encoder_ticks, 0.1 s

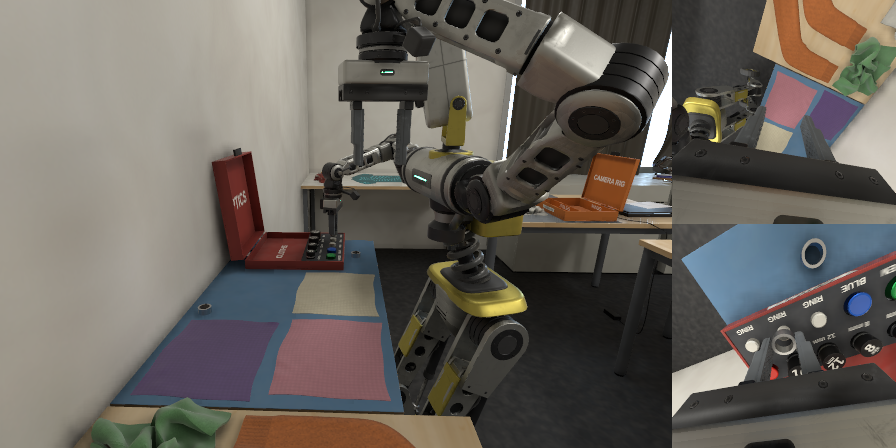R joints 64 105 -78 129 -93 76 -134, 260 -415 73, 0 0 -100, 37 93 0, 31. L joints 170 58 -132 98 130 -115 -57, 314 337 412, 0 0 -100, 100 -2 0, 50. Torso joints 419. Base. Camera 461 841 466, -16 -95 -28, -99 17 0
2776,3246,1166,3516,991,2910,529,31,3977,2709,547,3162,3529,739,1395,50,419,0,0,2048

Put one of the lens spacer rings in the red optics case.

2774,3245,1163,3516,988,2906,530,26,3977,2709,547,3162,3529,739,1395,50,419,0,0,2048
